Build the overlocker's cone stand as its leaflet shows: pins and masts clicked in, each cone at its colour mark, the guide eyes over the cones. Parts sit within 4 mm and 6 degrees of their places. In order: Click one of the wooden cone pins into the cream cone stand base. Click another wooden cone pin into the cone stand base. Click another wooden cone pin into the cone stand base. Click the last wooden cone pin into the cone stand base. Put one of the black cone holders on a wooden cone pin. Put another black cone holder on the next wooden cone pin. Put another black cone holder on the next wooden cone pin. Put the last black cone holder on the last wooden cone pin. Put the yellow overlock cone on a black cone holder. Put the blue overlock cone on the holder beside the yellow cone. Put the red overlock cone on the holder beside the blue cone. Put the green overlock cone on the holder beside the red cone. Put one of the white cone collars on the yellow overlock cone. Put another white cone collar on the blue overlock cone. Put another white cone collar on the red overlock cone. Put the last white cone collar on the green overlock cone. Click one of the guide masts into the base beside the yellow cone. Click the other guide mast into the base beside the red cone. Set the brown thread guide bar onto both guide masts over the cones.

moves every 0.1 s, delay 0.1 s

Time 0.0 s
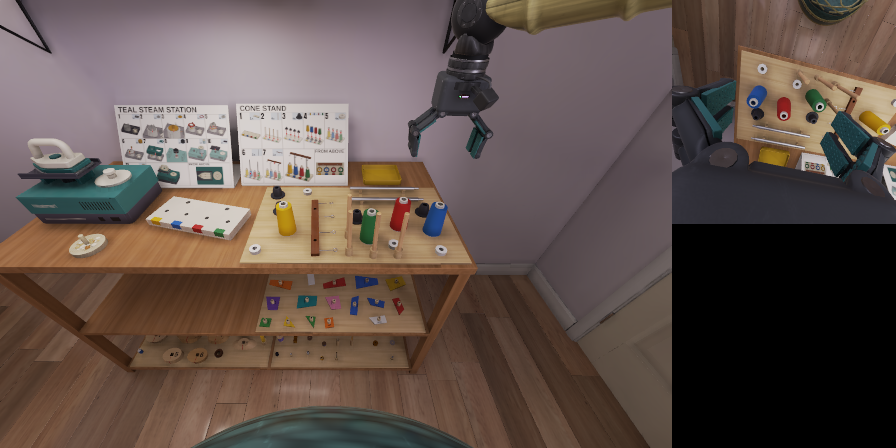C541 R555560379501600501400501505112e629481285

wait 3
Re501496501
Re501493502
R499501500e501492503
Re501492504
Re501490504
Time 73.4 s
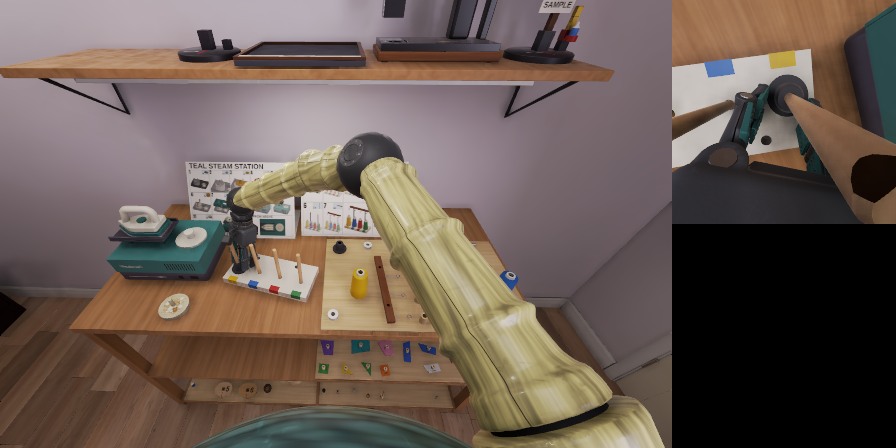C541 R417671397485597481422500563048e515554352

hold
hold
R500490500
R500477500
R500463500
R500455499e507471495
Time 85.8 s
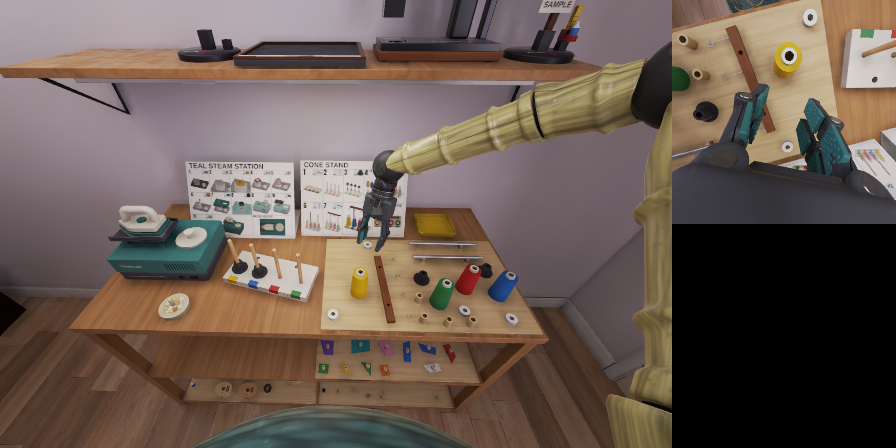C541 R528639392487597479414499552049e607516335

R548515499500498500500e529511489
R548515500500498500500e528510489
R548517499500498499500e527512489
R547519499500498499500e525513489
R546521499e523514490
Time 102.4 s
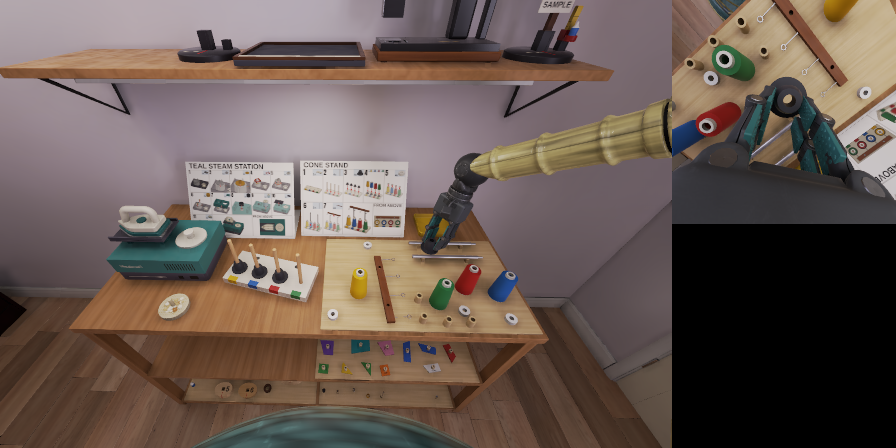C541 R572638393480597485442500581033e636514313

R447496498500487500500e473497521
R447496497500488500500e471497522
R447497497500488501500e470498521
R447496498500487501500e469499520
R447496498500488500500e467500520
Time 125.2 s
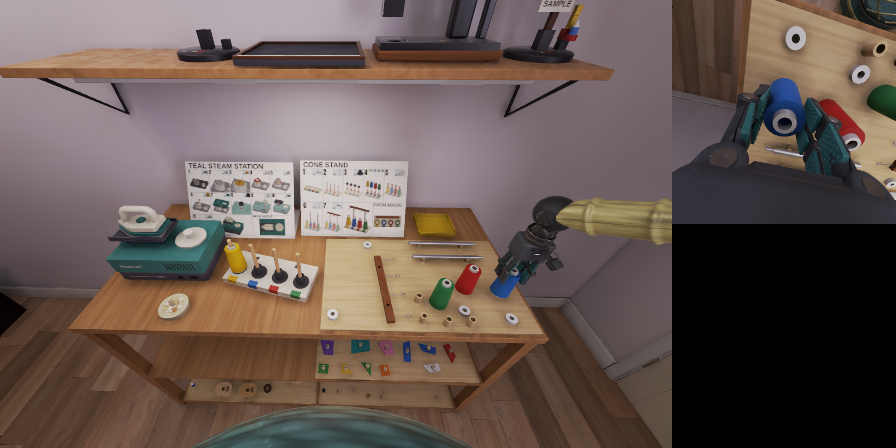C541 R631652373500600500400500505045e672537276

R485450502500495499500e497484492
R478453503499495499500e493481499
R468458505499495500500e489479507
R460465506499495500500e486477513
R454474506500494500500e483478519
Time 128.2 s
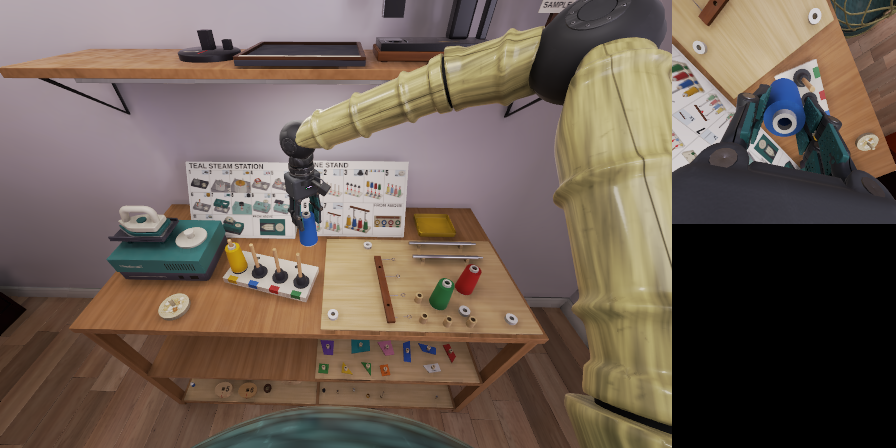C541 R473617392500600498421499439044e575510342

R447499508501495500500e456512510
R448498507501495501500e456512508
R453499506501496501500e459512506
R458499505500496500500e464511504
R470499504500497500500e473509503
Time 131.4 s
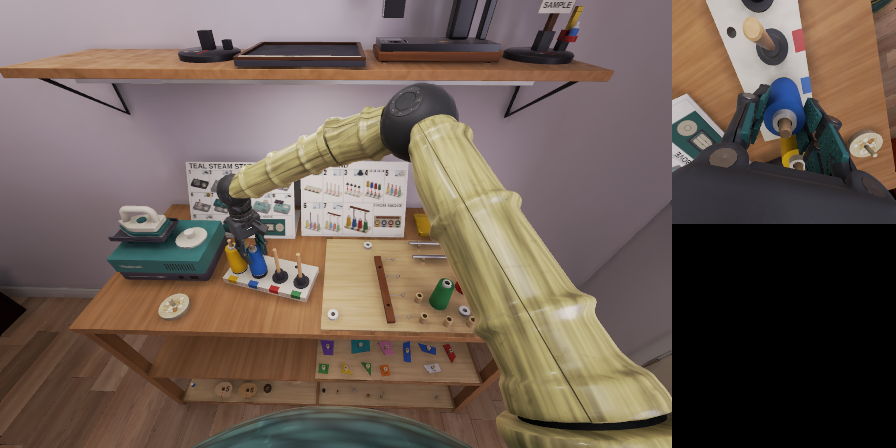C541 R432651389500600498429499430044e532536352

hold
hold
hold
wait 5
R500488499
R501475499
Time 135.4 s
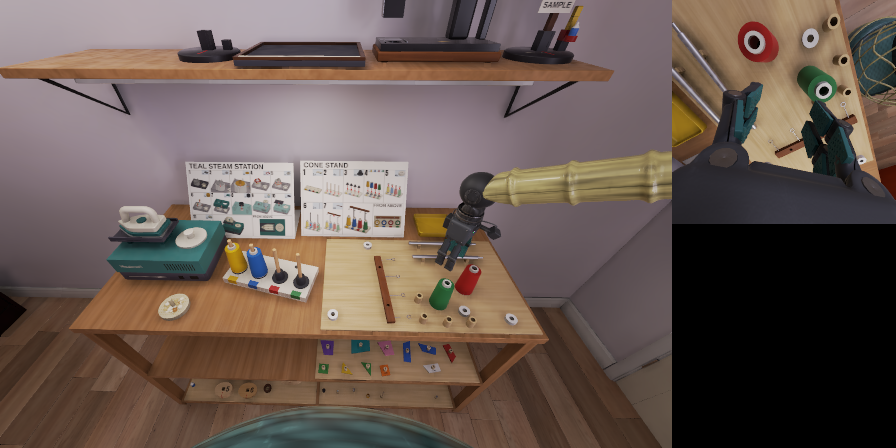C541 R587642380500600499429499430064e656526299

R538504498e517510479
R526503498e510507487
R512501499e504503494
hold
hold
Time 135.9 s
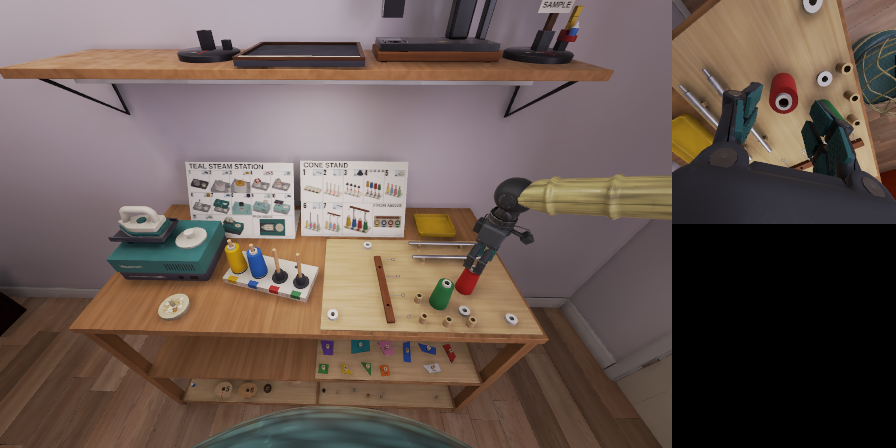C541 R606644379499600500429500430064e664532288

hold
hold
hold
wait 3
R499508500
R500517500
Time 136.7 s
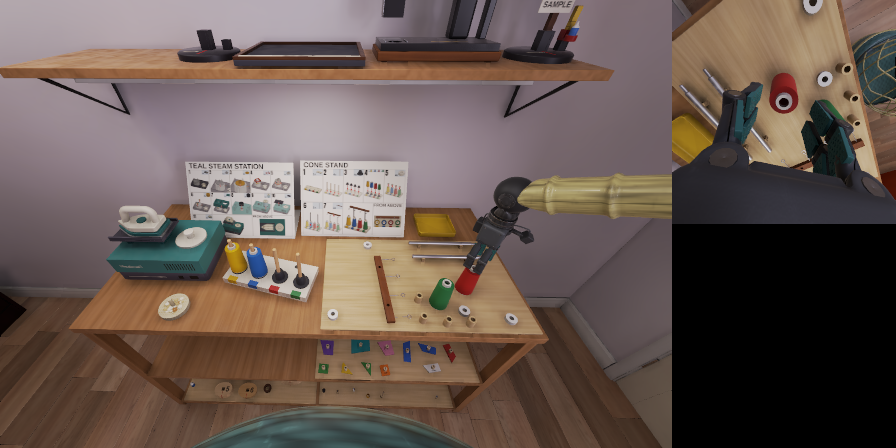C541 R605645379500600500429500430064e664531288

R500524500
R500526500e498509510
R500523500e499510509
R500517500e499508507
R499509499e499504504
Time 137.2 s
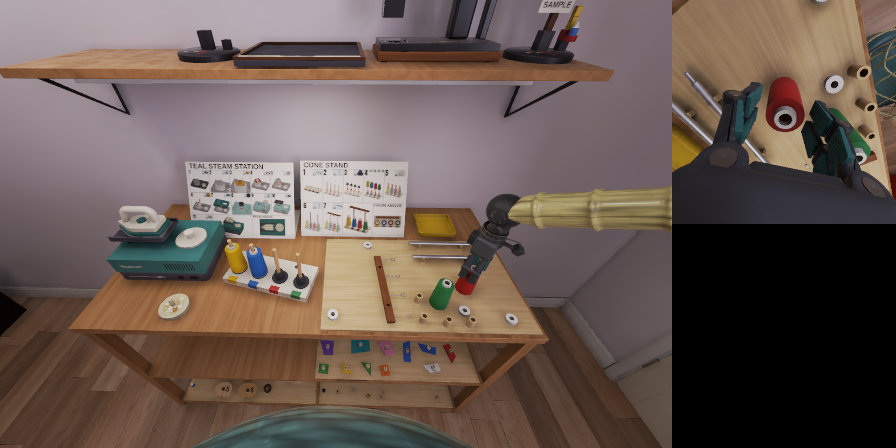C541 R606658379500600500429500430064e663535293

R499502499e500501500
Re500501500
R499499500500500500470
hold
hold
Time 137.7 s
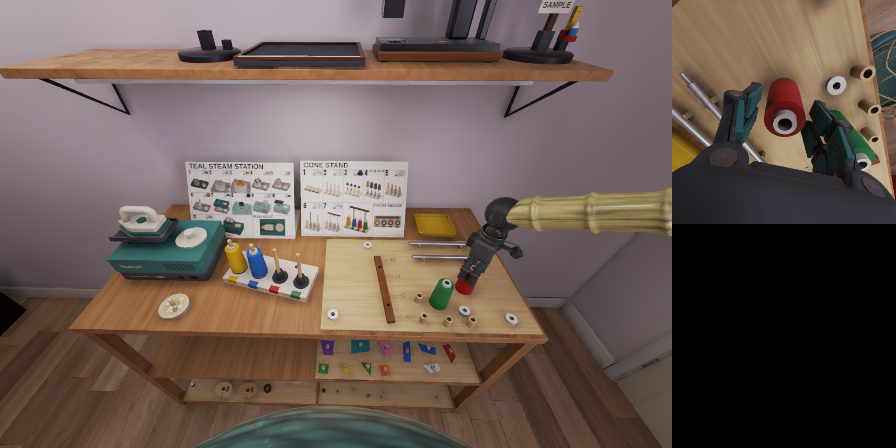C541 R605659379500600500429500430056e663536294

hold
hold
hold
R499489500
R498477500
R494463500e501487489
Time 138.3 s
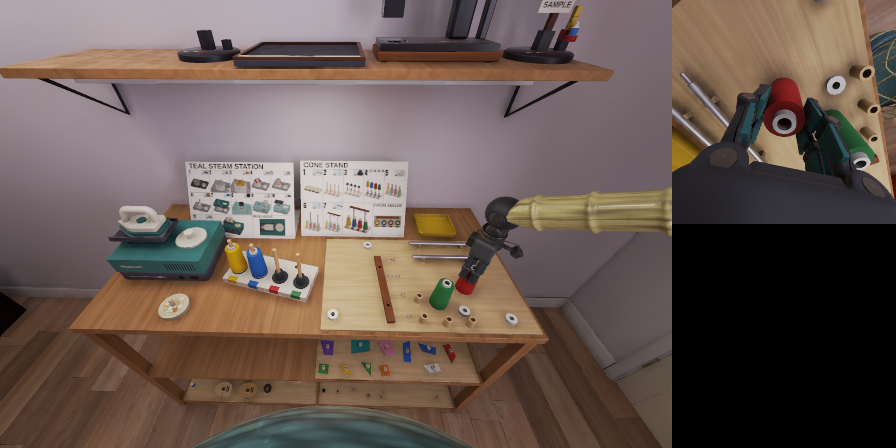C541 R605657379500600500429500430045e663536293

R488455500e499485490
R479455502e493480497
R470459503e487479506
R461466505e483479513
R455473505e478480520
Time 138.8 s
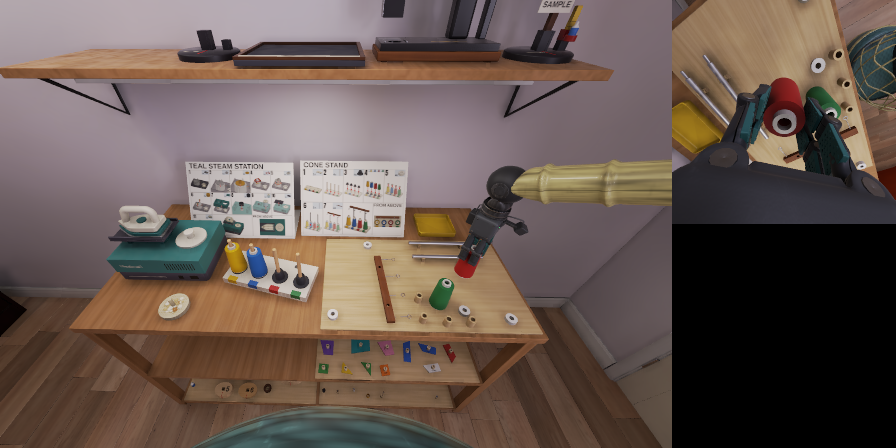C541 R597635380500600500429500430045e661526291

R452481505e475482524
R450487505e473485526
R449492505e471487527
R449494505e469488528
R449495505e468489528
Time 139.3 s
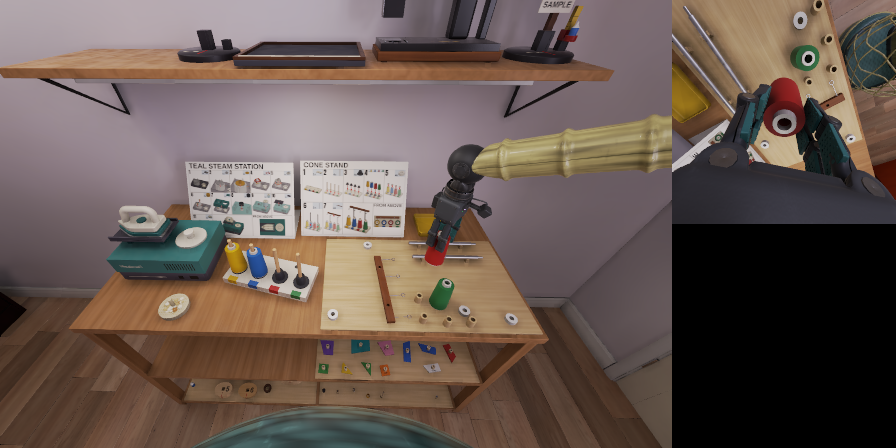C541 R570626382500600500429500430045e646516304

R448495505e467490527
R449496505e466492526
R449495506e464493526
R449495506e463493525
R448495505e462494523
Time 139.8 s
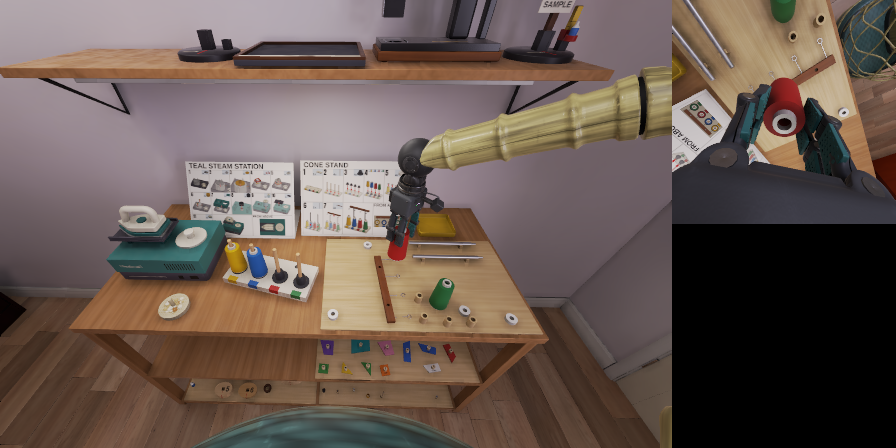C541 R541623385500600500429500430045e627510319

R448496505e462496522
R449495506e461497521
R449495506e461497520
R449496506e460499519
R449496505e459500517
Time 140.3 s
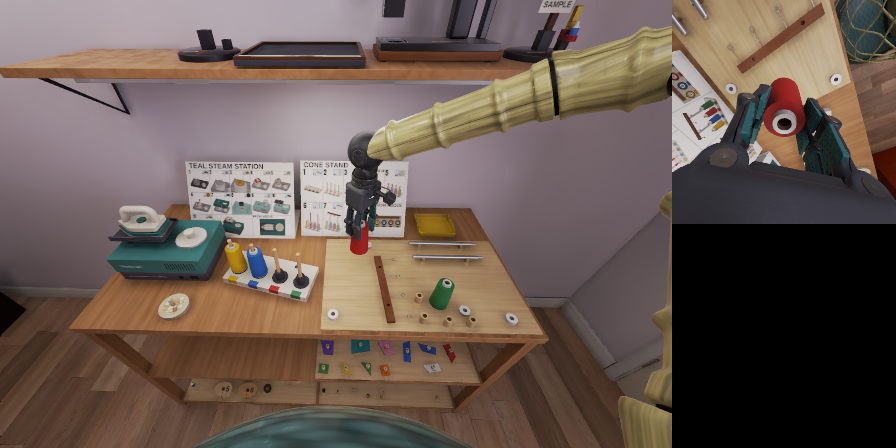C541 R512621387500600499429499430045e604507331

R449495505e459501515
R449495505e459501514
R448495506e458503514
R448496506e457503512
R449496505e458504510
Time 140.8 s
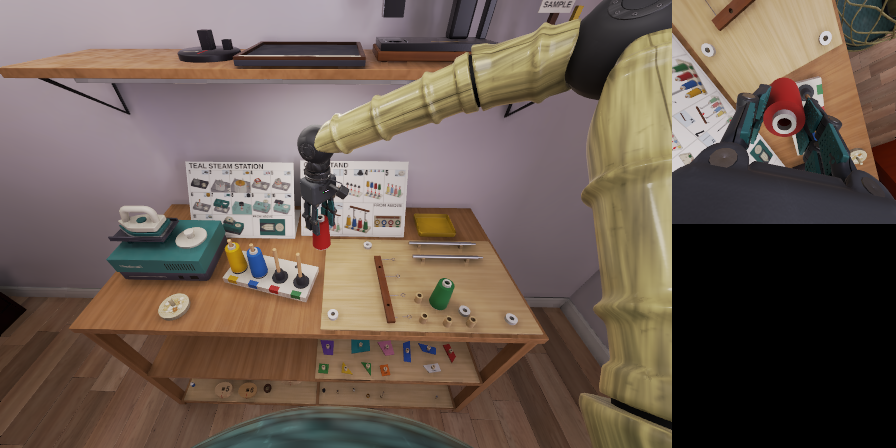C541 R483619390500600499429499430045e581508340

R454496505e462505508
R461496504e468506507
R472497503
R482498502
R489498501
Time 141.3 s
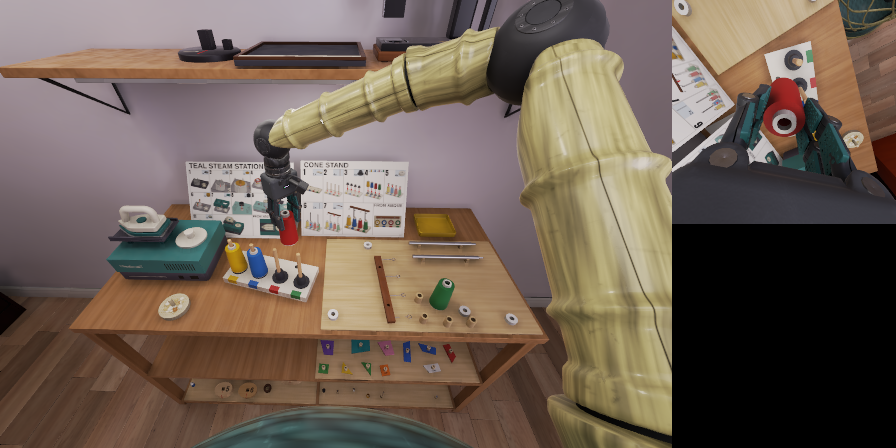C541 R460617392499600499429499430045e561511344

R494499500
R496499500
hold
R499499500
hold
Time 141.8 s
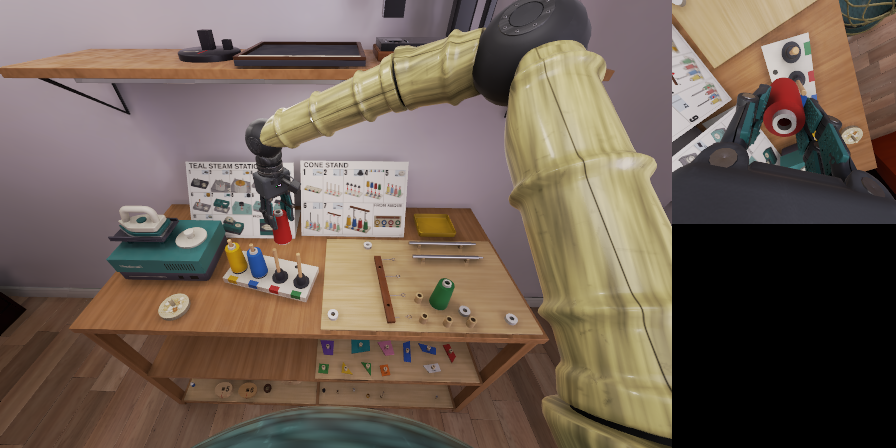C541 R456617392499600499429499430045e558511344

hold
R500500500
hold
hold
R501500500
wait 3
R495500493
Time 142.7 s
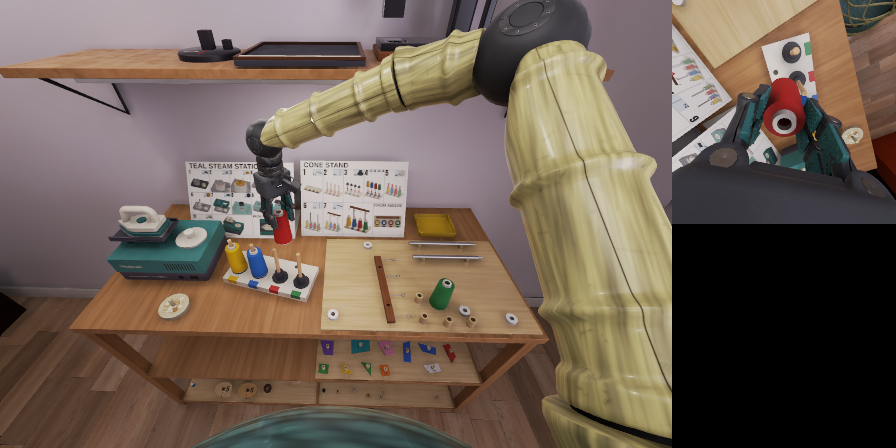C541 R457617392499600499429499430045e558511344

R490501486
R487506481e492499499
R487513481e491503502
R492526488e490509505
R497536496e491515508
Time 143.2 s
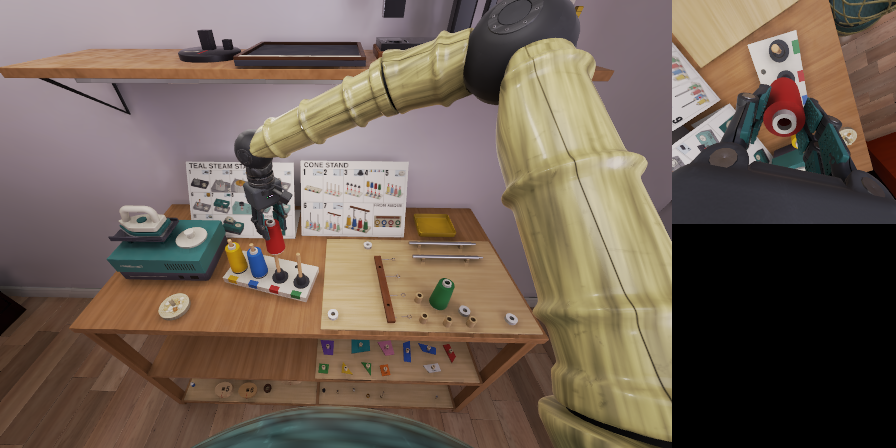C541 R451621385499600500429499430045e554511344

R499540500e493519510
R500538501e493519510
R499534500e493517508
R499529499e493514506
R500520499e495510504
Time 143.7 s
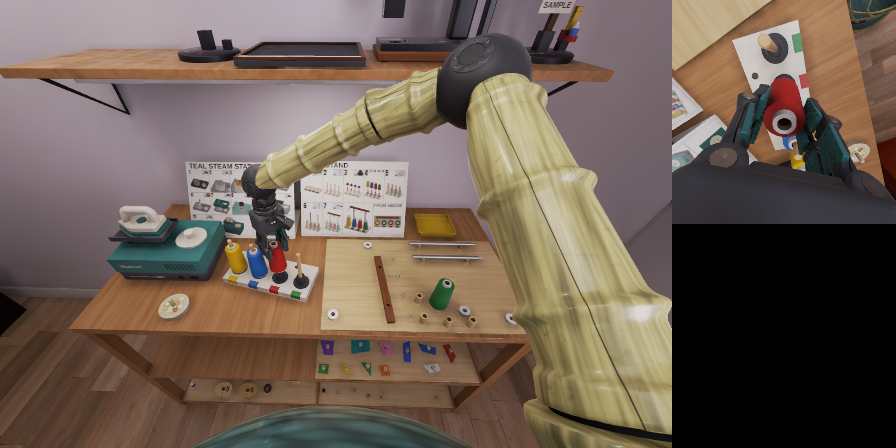C541 R450642384499600499429498430045e549520349

R500513500
R501512500
R500513500
R499514500
R500514500500500500519
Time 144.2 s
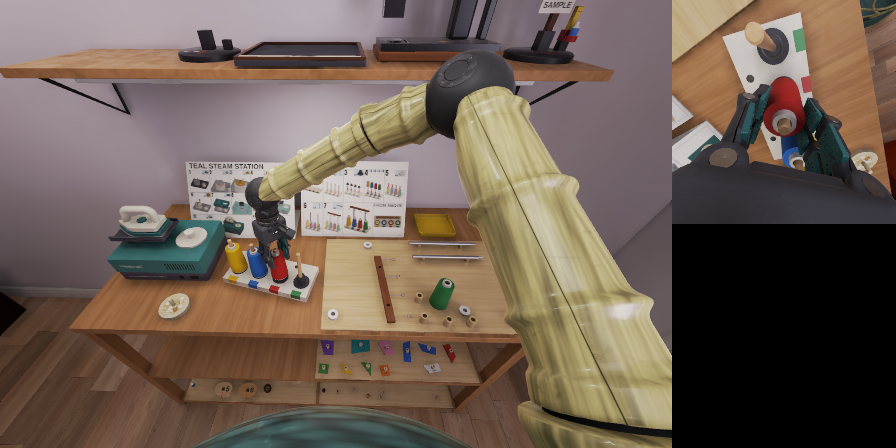C541 R450650384498600499429498430045e547525351

R500508500
hold
hold
hold
hold
R500489499e504495498
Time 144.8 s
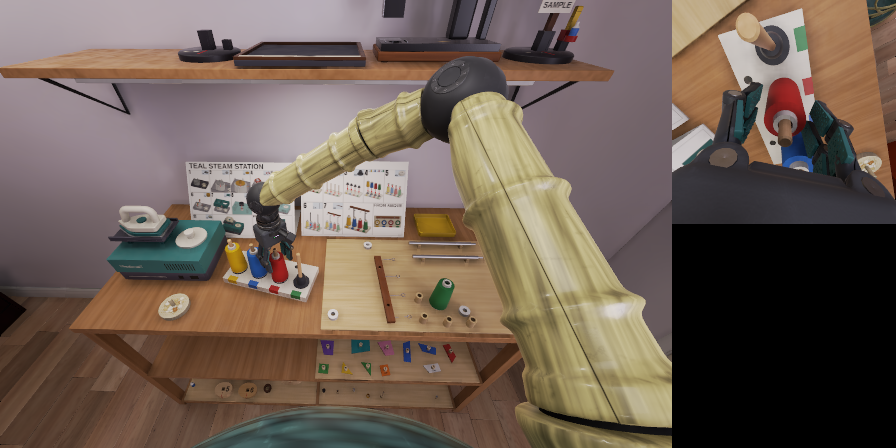C541 R450653384498600499429498430064e546527351

R500476499e507487495
R502463499e510480492
R506456498e515476490
R520460497e526475489
R535470494e537477488
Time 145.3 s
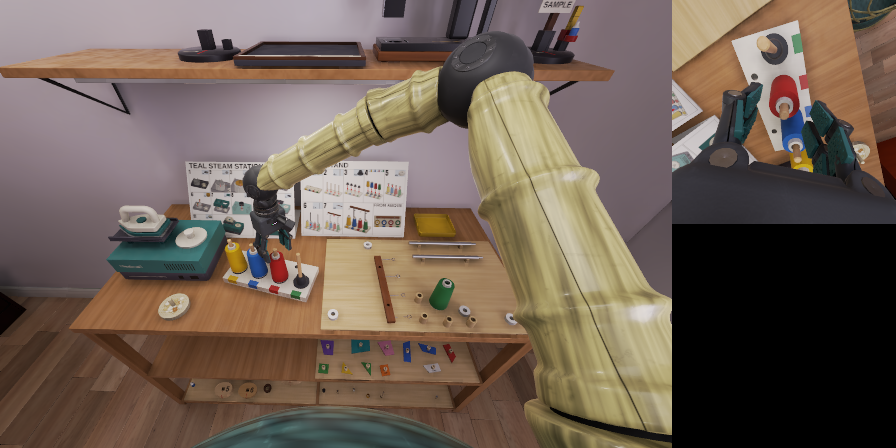C541 R452639384498600499429498430064e551519348

R547483492e543483489
R552493492e545487489
R552500491e543491489
R551504491e542494489
R551506491e541496489
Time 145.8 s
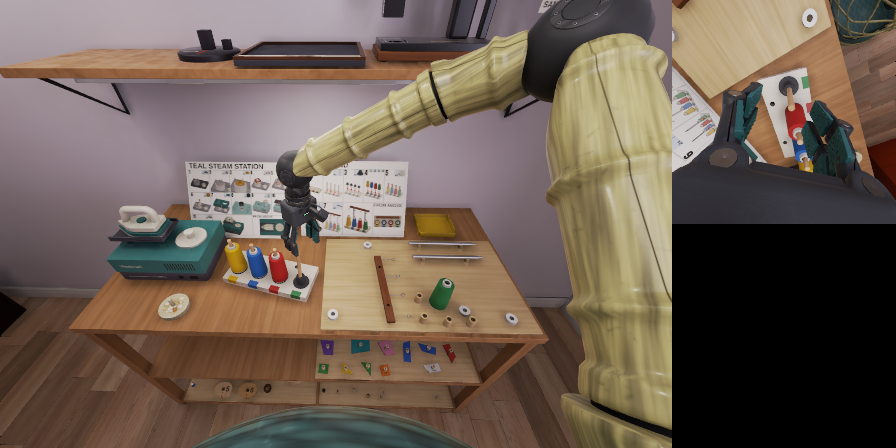C541 R476630380498600500429498430064e574509341

R552507492500500499500e541497488
R552508491e540499487
R551508491e540500485
R550507491e540500484
R551507492e540501482
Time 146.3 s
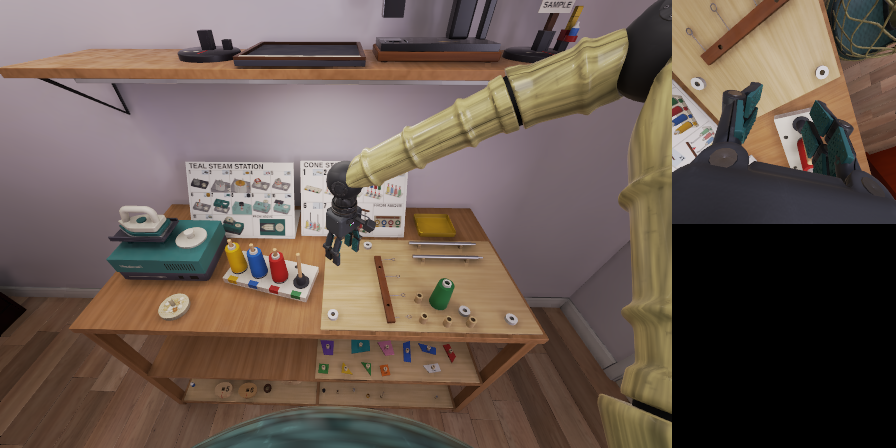C541 R505634376499600500429499430064e597507334

R551507492e539502481
R551508491e539504480
R551507491e538504478
R551507491e538506476
R550507491e537507475
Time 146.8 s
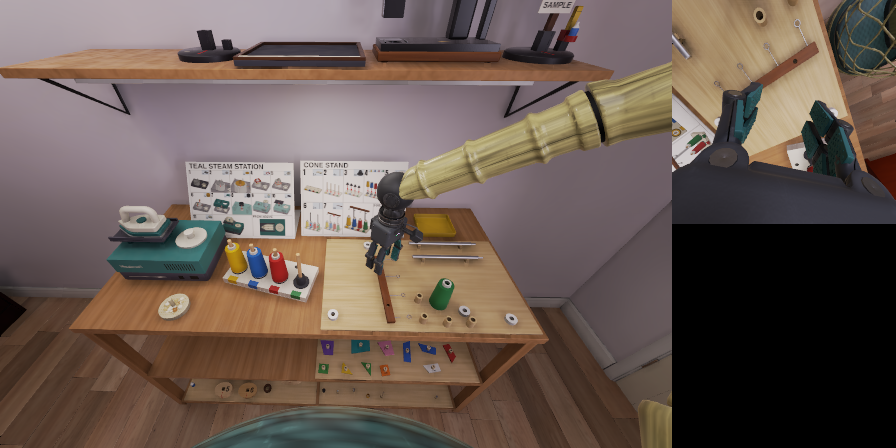C541 R534638372499600500429499430064e620509323

R550507492e537508474
R551507492e536509473
R550508491e535510472
R549507492e533510470
R546506493e529510471
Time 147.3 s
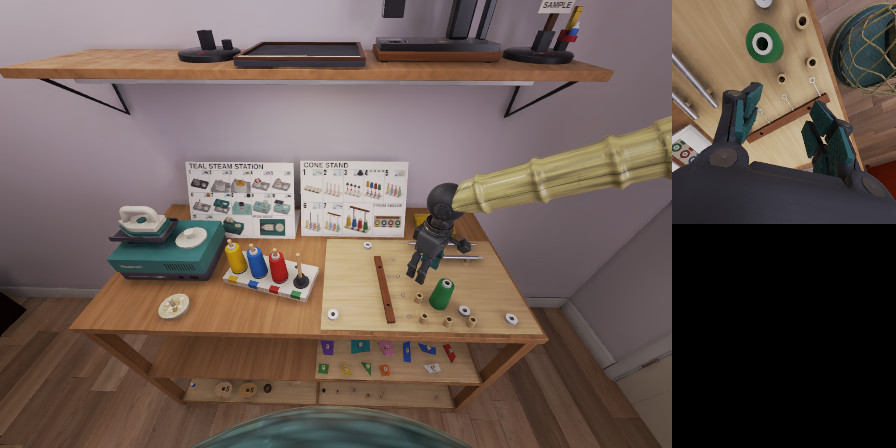C541 R563643368499600500429499430064e642514307

R536505494e521509478
R523503496e513506486
R511501498e505503494
Re501500499
hold
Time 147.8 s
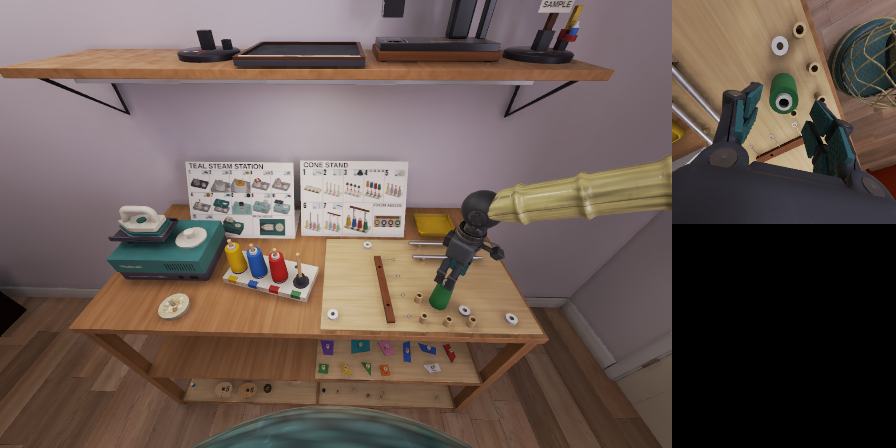C541 R580645365499600500429500430064e653519296

R499500500
R499502500
R500508500
R501516500499500499500
R501522500e496509512
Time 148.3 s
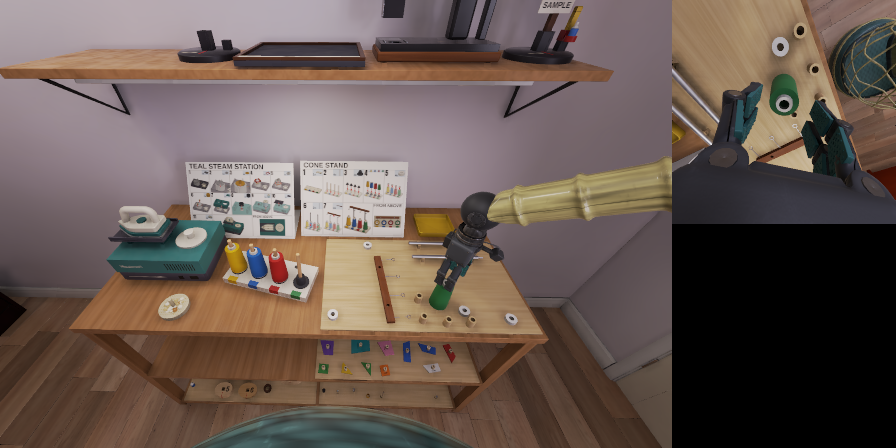C541 R580647365500600500429500430064e653519297

R500525501e497512513
R500523500e497510512
R500517500e497507509
R499509500e499504504
Re500502501
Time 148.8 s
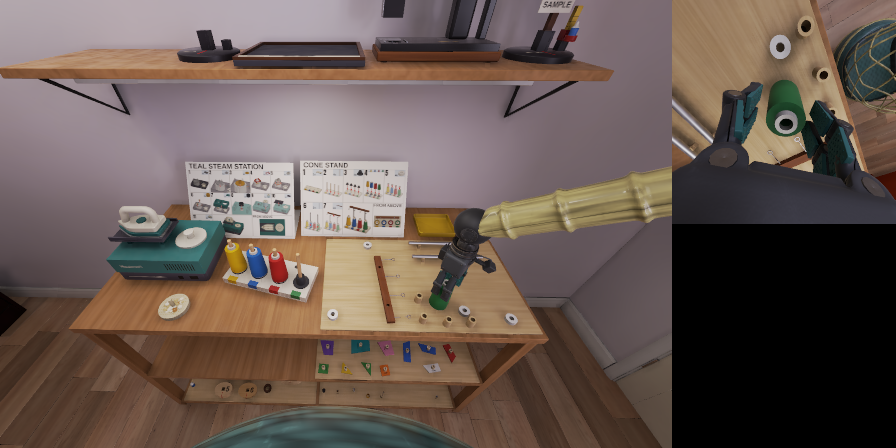C541 R581659365501600499429500430064e651524304

hold
R500500499500500500469
hold
hold
hold
